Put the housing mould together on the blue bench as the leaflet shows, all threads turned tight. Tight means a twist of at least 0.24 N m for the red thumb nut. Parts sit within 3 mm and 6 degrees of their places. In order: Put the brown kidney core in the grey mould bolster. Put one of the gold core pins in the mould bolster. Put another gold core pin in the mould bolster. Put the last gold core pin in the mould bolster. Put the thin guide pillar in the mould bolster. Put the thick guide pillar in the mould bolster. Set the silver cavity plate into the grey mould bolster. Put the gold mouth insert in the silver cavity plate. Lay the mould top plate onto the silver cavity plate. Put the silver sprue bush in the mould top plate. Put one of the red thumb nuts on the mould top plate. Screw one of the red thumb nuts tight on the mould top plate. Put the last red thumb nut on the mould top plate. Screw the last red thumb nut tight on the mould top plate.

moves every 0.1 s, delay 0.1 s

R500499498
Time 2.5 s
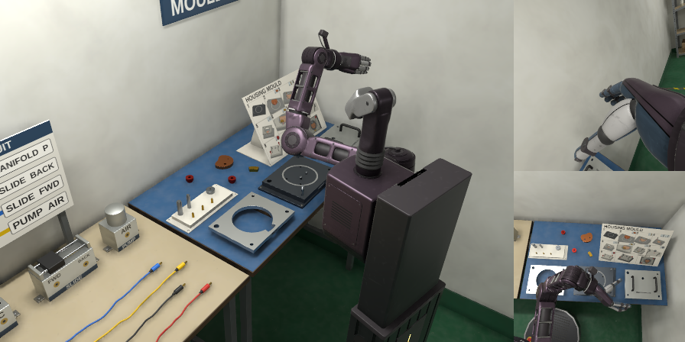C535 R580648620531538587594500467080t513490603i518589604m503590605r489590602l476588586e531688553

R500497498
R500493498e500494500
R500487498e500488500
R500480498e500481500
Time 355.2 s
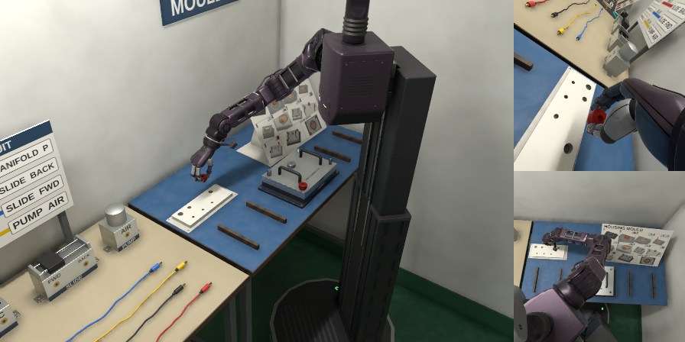C535 R452743585500600500424500434020t509522603i520552604m505558606r492536547l482535543e520681639

Rt505527489i498491497m499479490 B485493480
B474488465
R504498502500500501500 B463485451
B454482439
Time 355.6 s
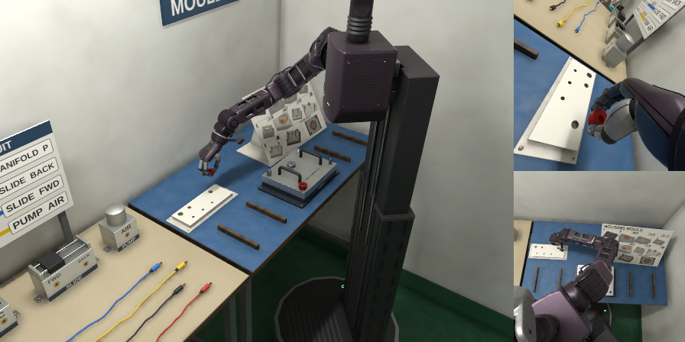C535 R463744602501600500419501442020t509522603i520552604m505558606r492536547l482535542e537681649

B448480431
Rt506528489 B444478425
B442478423
B443479424
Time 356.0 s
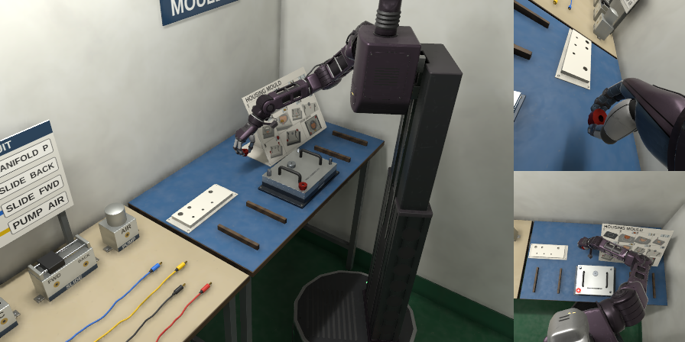C535 R497744636500600500408500460020t511522604i520552604m505558606r492536547l482535542e578681666

B445480428
B451481435
B460484447
B469488459
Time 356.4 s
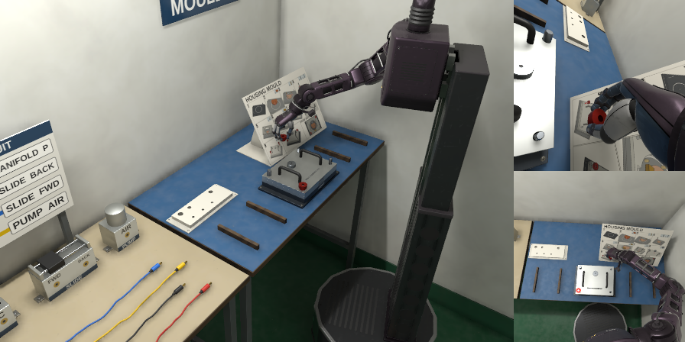C535 R534743659500600500403500478020t512522604i521552605m505558606r492536547l482535542e618681674

B481492474
B492496488
hold
hold
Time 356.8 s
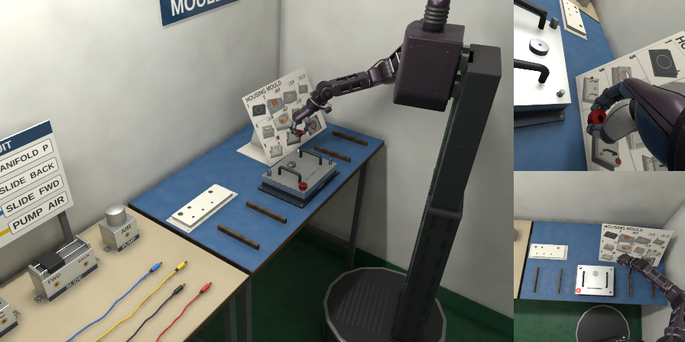C535 R543743663500600500402500482020t512522604i521552605m505558606r492536547l482535542e628681674

hold
hold
Rt505528489
hold
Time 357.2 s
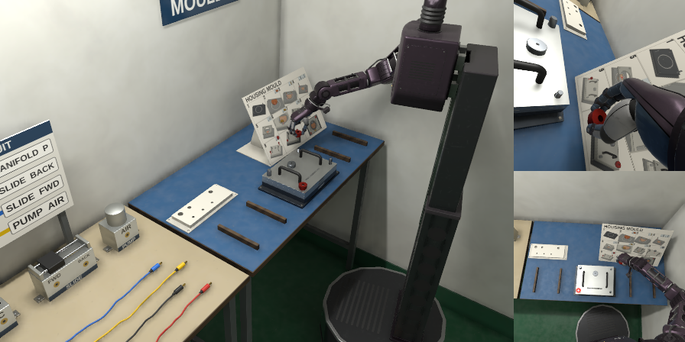C535 R542743664500600500402500482020t512522604i521552605m505558606r492536547l482535542e628681675

hold
hold
R499500496500498500500
R499499493500496500500
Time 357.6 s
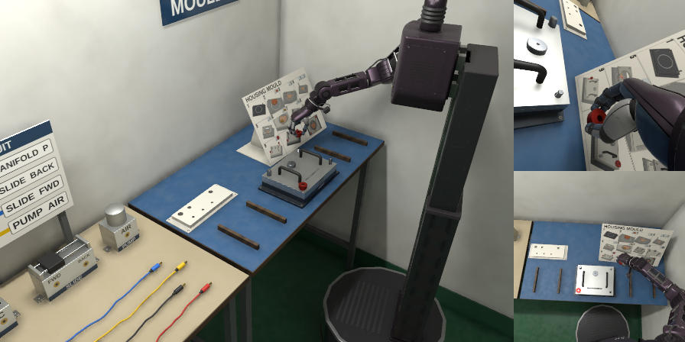C535 R542744663500600500402500481020t514522604i521552605m505557606r492536547l482535542e628681675

R498499489500492500500
R498499484500489500500
R498499480500486500500
R498499478500484500500
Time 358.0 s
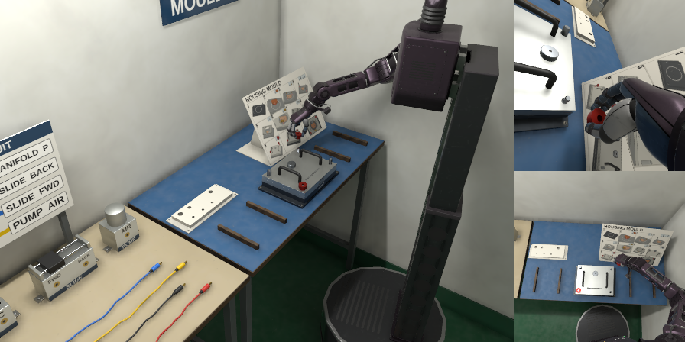C535 R541743658500600500405500468020t514522604i521552605m505557606r492536547l482535542e626680675

R499500478500483500500
R499502480500483500500
R500504482500485500500
R500504485500487500500
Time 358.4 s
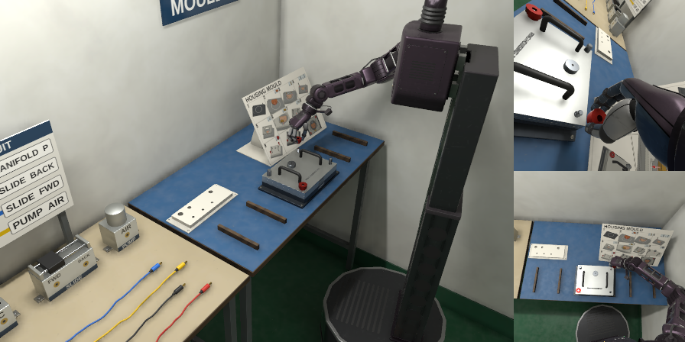C535 R541744650500600500416500446020t514522604i521552605m505557606r492536547l482535542e621680674

R501504489500491500500t501528489i497490496
R501504494500494500500
R500502496
hold
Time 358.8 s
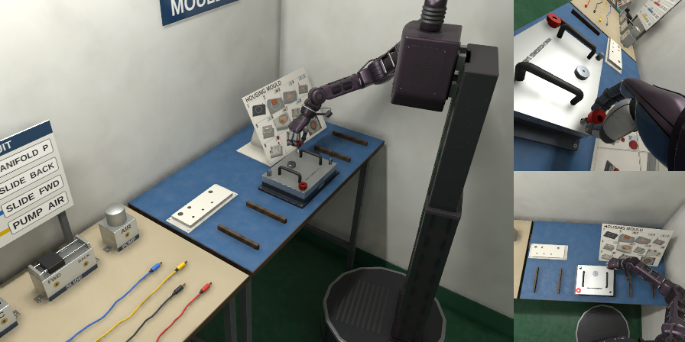C535 R541746647500600500421500438020t513522604i520553604m505557606r492536547l482535542e620681673

R500499499500499500500
hold
hold
R501500498
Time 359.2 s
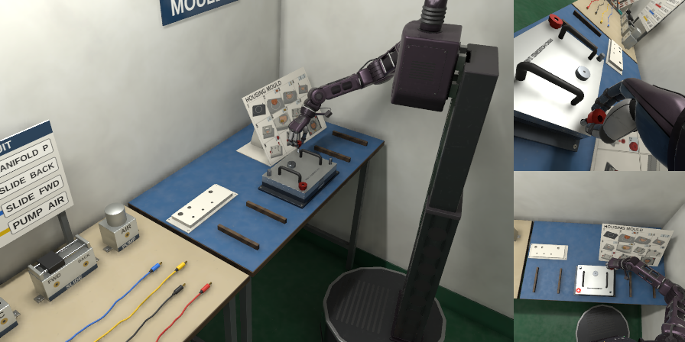C535 R541746647500600500422500438020t513522604i520553604m505557606r492536547l482535542e620680673

R502501496
R503501496499501501500
R503500496
hold
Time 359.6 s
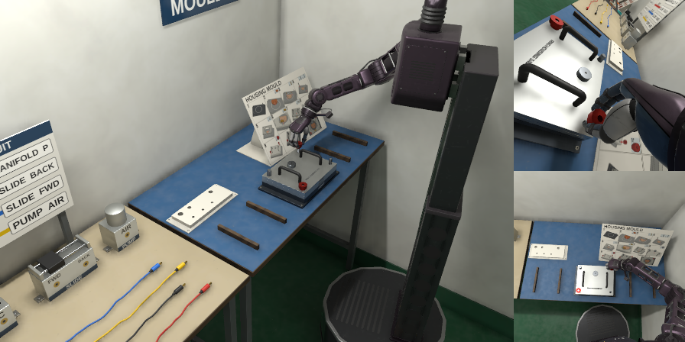C535 R542746646499600499421499438020t513522604i520553604m505557606r492536547l482535542e621681673

hold
hold
R500501498
Rt500528489i498490497m500480490
R500502498
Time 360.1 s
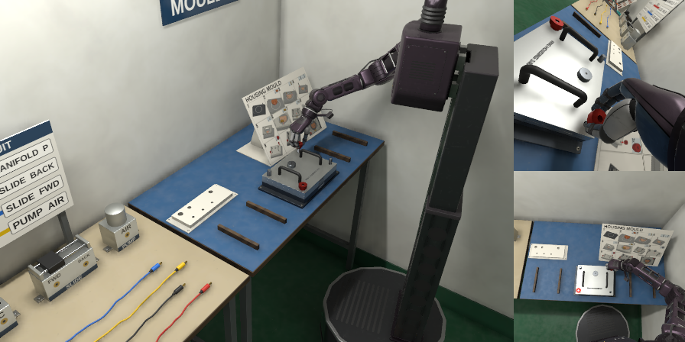C535 R542746645499600499421499438020t513522604i520552604m506557606r492536547l482535542e621681673

R500502499
R500503499t504529488i499492497m495482491
R500504499
R501504499t509530489i499494498m495481491
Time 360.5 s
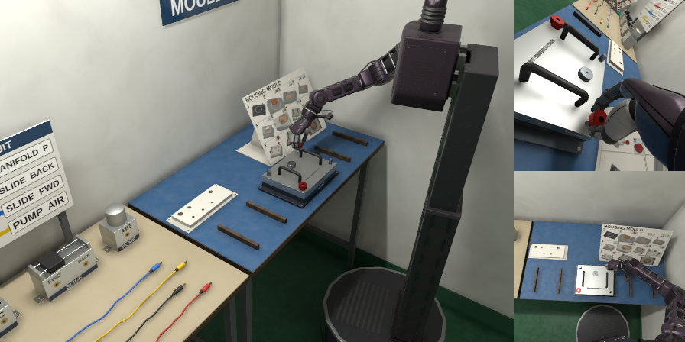C535 R542748645499600499421498438020t509521604i520551604m506557605r492536547l482535542e620681672

R501503499t508531487i498493497m499479489
Rt506534484i498489496m500477488
Rt505538481i498486495m498476488
Rt503532487i498490497m496480491
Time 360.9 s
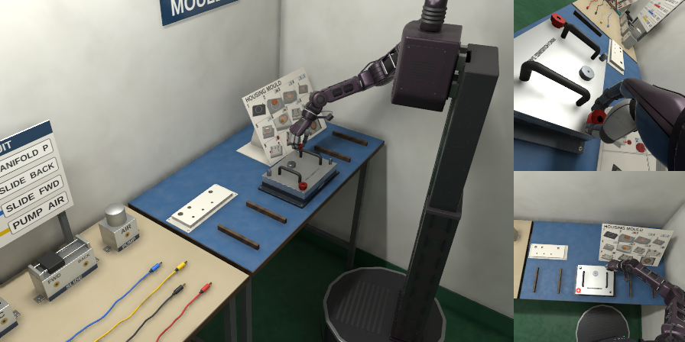C535 R542749645499600499421499438020t514522604i519552604m505557605r492536547l482535542e620682672

Rt502528489i499492497m499481491
hold
hold
R500501499
